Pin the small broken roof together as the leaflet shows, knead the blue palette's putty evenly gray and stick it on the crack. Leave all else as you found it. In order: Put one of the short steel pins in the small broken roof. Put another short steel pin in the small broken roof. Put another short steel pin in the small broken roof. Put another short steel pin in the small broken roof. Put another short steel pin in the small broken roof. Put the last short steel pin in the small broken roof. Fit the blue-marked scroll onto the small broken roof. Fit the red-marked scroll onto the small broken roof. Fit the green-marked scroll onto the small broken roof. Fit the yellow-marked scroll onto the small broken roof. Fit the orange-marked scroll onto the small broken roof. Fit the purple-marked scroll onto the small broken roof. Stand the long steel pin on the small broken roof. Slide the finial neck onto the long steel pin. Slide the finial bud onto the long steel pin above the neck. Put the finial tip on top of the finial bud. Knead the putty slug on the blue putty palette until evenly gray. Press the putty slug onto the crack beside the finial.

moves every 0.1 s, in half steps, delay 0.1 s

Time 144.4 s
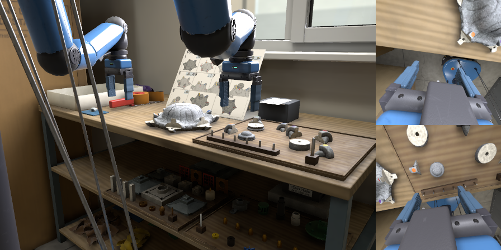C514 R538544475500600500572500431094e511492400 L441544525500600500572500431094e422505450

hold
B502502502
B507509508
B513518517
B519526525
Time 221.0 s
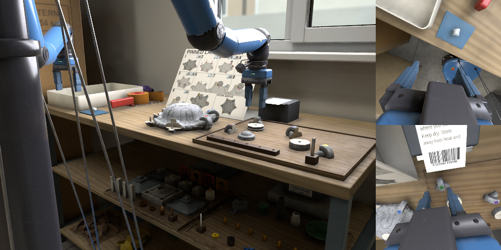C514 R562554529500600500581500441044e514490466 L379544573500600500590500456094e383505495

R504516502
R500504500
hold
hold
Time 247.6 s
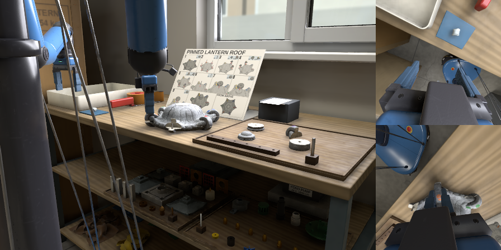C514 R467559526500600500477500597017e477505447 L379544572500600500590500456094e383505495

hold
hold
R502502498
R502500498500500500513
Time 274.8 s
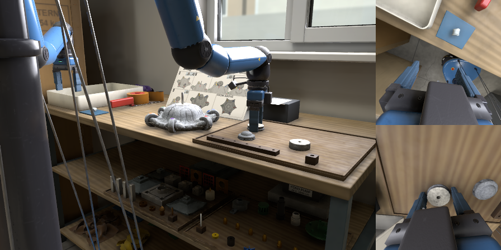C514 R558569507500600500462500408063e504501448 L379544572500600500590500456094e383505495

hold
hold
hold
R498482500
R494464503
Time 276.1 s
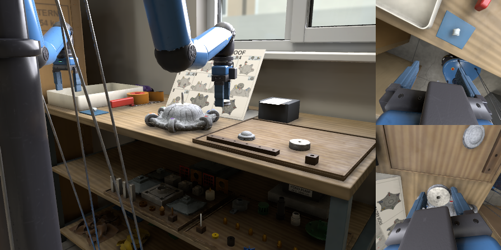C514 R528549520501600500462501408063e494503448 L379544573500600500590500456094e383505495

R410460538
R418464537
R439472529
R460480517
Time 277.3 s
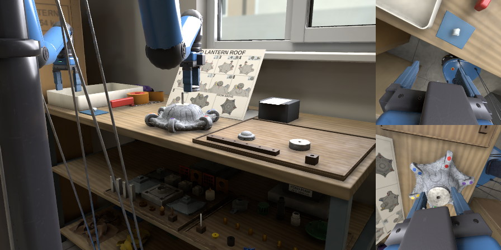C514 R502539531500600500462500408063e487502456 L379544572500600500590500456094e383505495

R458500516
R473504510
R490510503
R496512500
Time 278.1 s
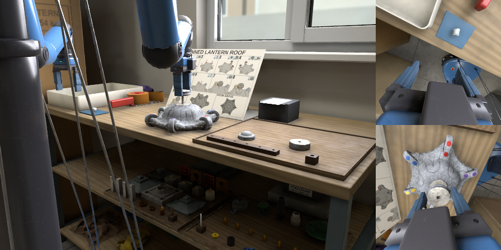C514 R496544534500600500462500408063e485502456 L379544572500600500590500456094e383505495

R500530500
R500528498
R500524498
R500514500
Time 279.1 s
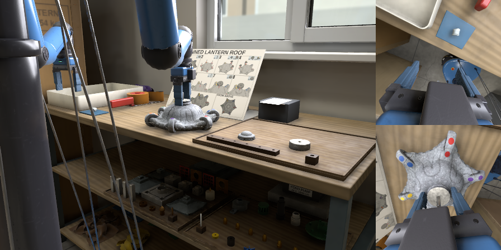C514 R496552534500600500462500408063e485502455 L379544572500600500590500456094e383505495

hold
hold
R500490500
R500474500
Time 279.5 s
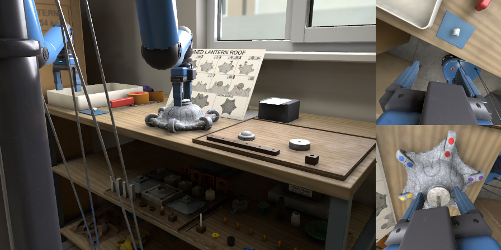C514 R496552534500600500462500408077e485502455 L379544572500600500590500456094e383505495

R500458500
R500444500
R511446489500502500500
R535464469500504500500
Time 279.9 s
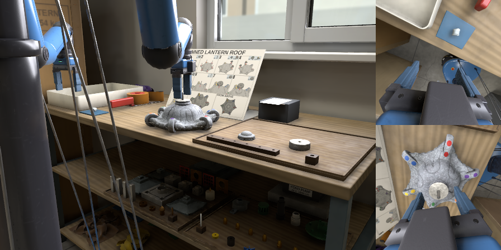C514 R496543534500600500462500408077e485502456 L379544572500600500590500456094e383505495

R557484449498506500500
R572496434500508500500
R577504428500508500500
R577512426498508500500
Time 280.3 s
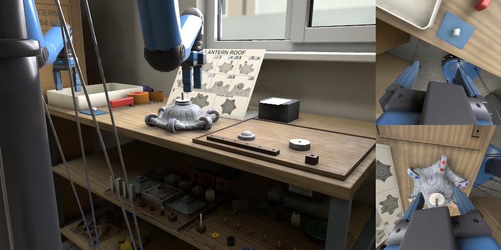C514 R508538524500600501458501409077e488504450 L379544573500600500590500456094e383505495

R577518428498508500500
R578522431500508500500
R578522431500508500500
R576522430498508498500
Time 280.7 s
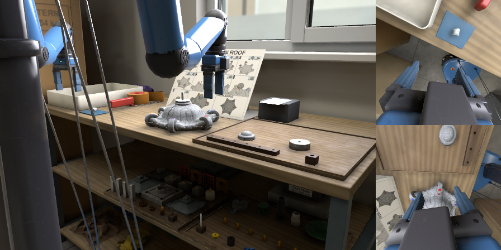C514 R525541507499600500452500412077e489506439 L379544572500600500590500456094e383505495

R577524428498508498500
R578524431500508500500
R578524431500508500500
R576522430498508498500
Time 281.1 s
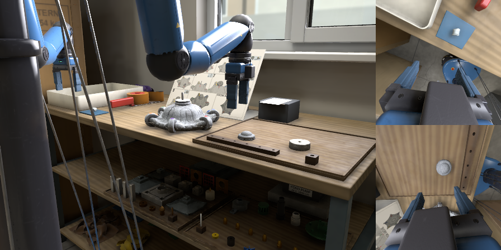C514 R544547490499600501446500416077e491507433 L379544572500600500590500456094e383505495

R576522430498508498500
R578524431500508498500
R579524429500508498500
R578522431498508498500
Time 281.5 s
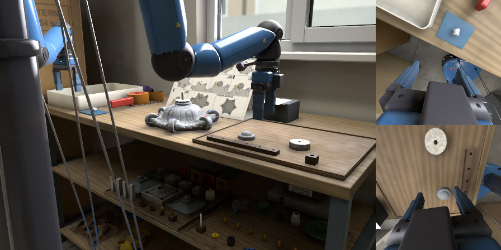C514 R559552476499600501442500419077e494507432 L379544573500600500590500456094e383505495

R574522436498508500500
R563522445500508500500
R546522460
R524524480498502498500
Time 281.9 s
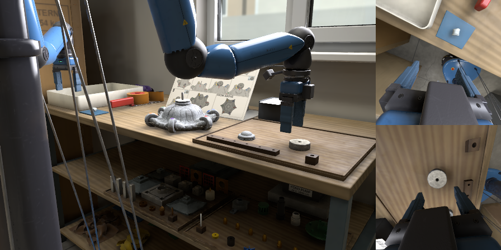C514 R575557461499600501437500423077e501505431 L379544572500600500590500456094e383505495

R509522493
hold
hold
hold
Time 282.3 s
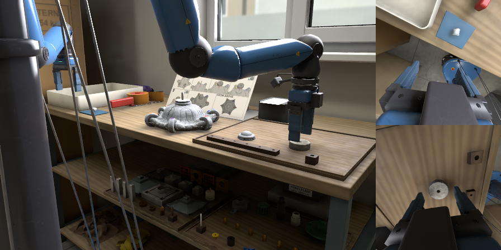C514 R578561459500600500436500423077e503505431 L379544572500600500590500456094e383505495

hold
hold
R500514500500500500496
R500528500
R500532500
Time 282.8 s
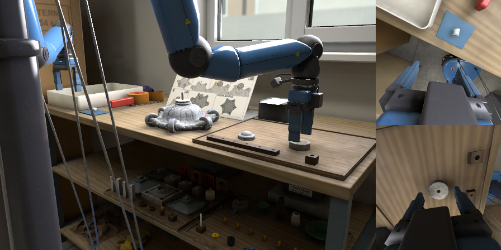C514 R578563459500600500436500423077e503505431 L379544572500600500590500456094e383505495

R500530500
R500518500
R500504500500500500496
hold
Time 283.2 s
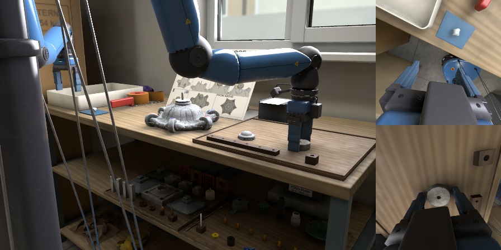C514 R578569459500600500436500423073e503505431 L379544572500600500590500456094e383505495

R500498500500500500496
hold
R500500500500500500496
hold
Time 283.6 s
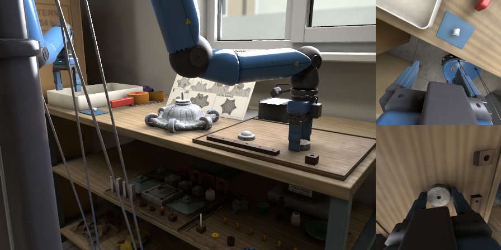C514 R578569459500600500436500423065e503505431 L379544572500600500590500456094e383505495

R500500498500500500496
hold
R500498500502500500496
hold
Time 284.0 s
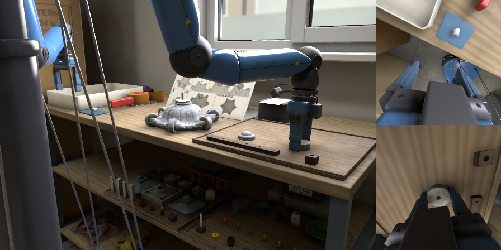C514 R578569459500600500436500423057e503505431 L379544572500600500590500456094e383505495

hold
hold
R500484500498500500496
R496468504
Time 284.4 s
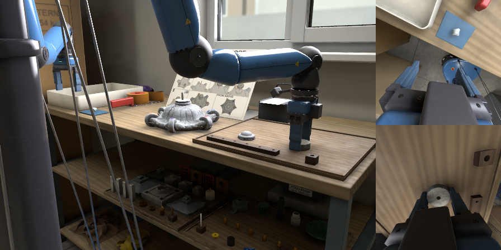C514 R578567459500600500436500423055e503505431 L379544572500600500590500456094e383505495

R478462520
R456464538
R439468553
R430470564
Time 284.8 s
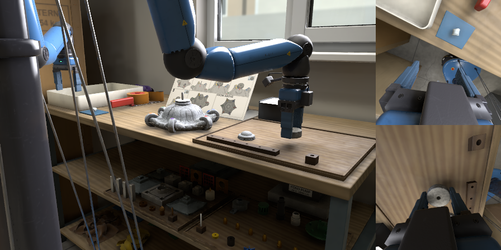C514 R572560465500600499436500423055e500506431 L379544572500600500590500456094e383505495

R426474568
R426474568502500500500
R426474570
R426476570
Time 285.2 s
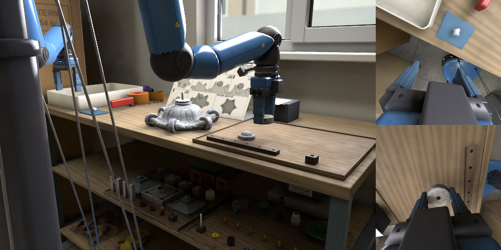C514 R555554480501600500436500423055e493507432 L379544573500600500590500456094e383505495

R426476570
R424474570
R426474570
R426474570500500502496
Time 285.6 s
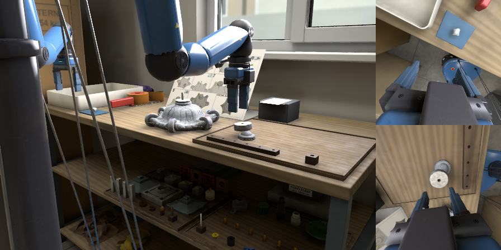C514 R538549495501600500436500423051e490507433 L379544572500600500590500456094e383505495

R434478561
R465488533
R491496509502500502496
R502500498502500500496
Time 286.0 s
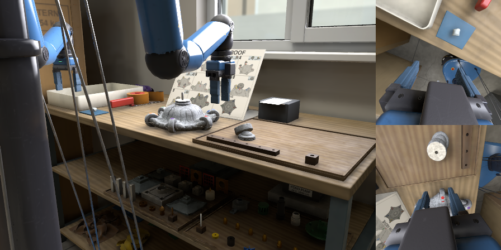C514 R527545506500600499436500423047e489506438 L379544573500600500590500456094e383505495

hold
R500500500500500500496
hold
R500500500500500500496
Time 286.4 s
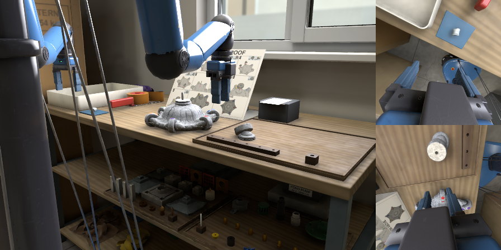C514 R528545505500600500436500423040e489506438 L379544572500600500590500456094e383505495

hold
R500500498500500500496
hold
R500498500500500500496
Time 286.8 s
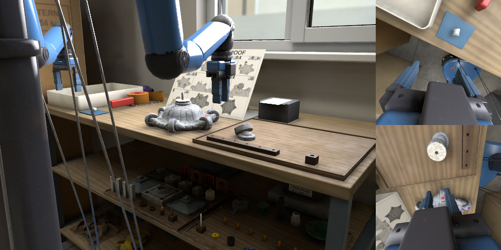C514 R528545505500600500436500423032e489506438 L379544572500600500590500456094e383505495

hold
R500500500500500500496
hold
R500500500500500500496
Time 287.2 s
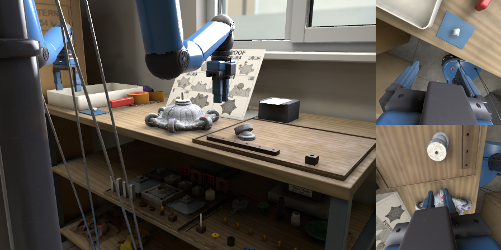C514 R528545505500600500436500423024e489506438 L379544573500600500590500456094e383505495

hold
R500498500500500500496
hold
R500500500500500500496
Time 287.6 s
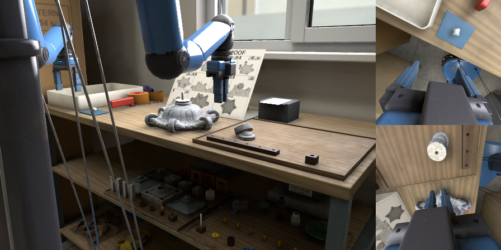C514 R528545505500600500436500423016e489506438 L379544572500600500590500456094e383505495

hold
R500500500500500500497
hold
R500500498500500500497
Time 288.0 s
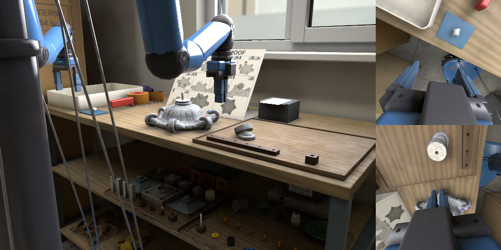C514 R528545505500600500436500423009e489506438 L379544572500600500590500456094e383505495

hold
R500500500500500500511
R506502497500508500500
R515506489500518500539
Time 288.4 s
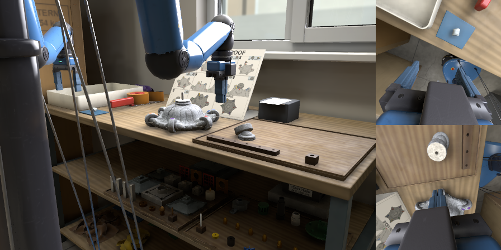C514 R528545505500600500435500424002e489506438 L379544572500600500590500456094e383505495

R530512481500534500500
R543518472500548500540
R547522470500552500540
R545520470500552500540
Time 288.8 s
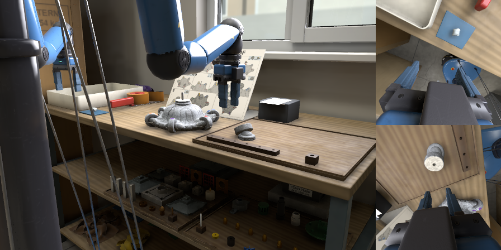C514 R537549499500600500414500450053e490507436 L379544572500600500590500456094e383505495

R536516477500542500527
R525510484500528500500
R513506491500514498500
R504502496
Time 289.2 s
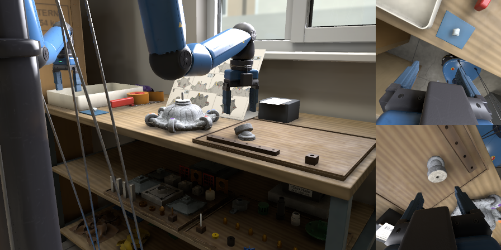C514 R543552496500600500404500471080e492506436 L379544572500600500590500456094e383505495

R500500500500500500500
R500498500
hold
hold
R500506496488498495500
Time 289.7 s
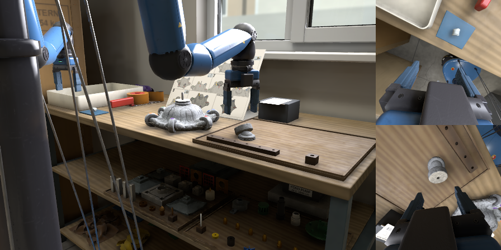C514 R543552495500600500404500472080e491507436 L379544572500600500590500456094e383505495

R499512492475494490497
R499518486459490484500
R500522480446488479500
R502522480444488479500
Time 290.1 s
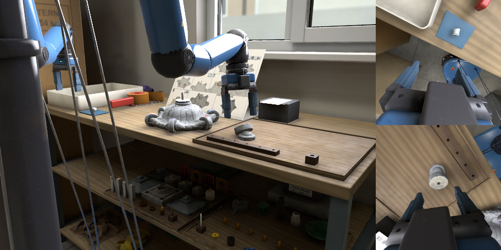C514 R543555493510597476406501466080e492506439 L379544572500600500590500456094e383505495

R504522480449488482500
R504524480465492487500
R506526480483496492500
R508524481494498497500
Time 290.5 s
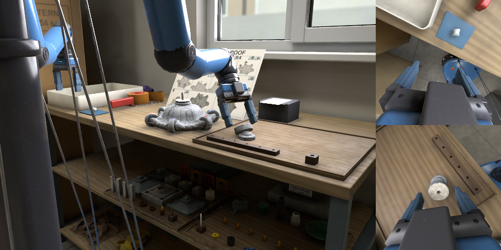C514 R543561489523582448409500459080e494503448 L379544573500600500590500456094e383505495

R506520482498500500496
R503512490500500500496
R500504498500500500496
R500500502500500500496
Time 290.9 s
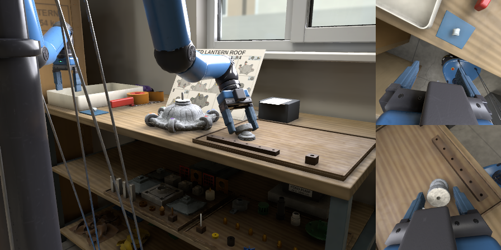C514 R544564486524581446409500459071e494504448 L379544572500600500590500456094e383505495

R500500500502500500496
R500500500502500500496
R500500500500500500496
R500498500500500500496
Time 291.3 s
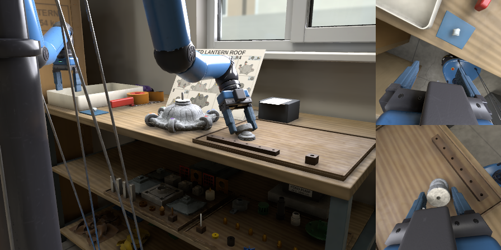C514 R544565486524581447409500459063e494504447 L379544572500600500590500456094e383505495

R500498500500500500496
R500500500500500500496
R500500500500500500496
R500500500500500500496
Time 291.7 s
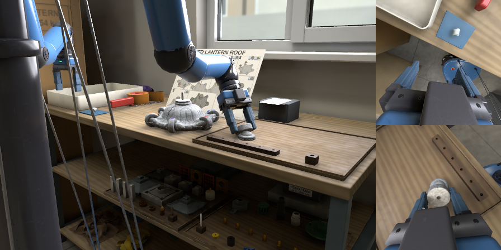C514 R545564486524581447409500459056e494504447 L379544572500600500590500456094e383505495

hold
R500500500500500500496
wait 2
R498484502504500502500
R495466506510498505500
R489456513517496508500
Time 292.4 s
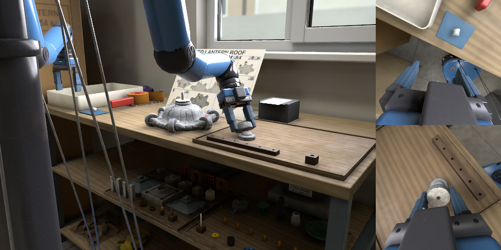C514 R544562486523583449409500459056e493504447 L379544573500600500590500456094e383505495

R480450524523494512500
R462450541528488519500
R447454554534482523500
R440458561538480523500
